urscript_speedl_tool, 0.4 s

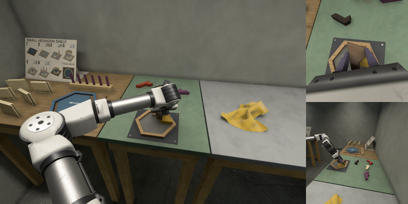R 36 459 563, -10 79 61, 99 0 16, 46. Base. Camera 530, 0 59 81, 100 0 0

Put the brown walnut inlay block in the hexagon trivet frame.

speedl(in_tool([-0.085, -0.156, -0.024, 0.22, 0.00, -0.31]), a=5)
rq_move(170)
set_base([0.000, 0.000, 0.000])
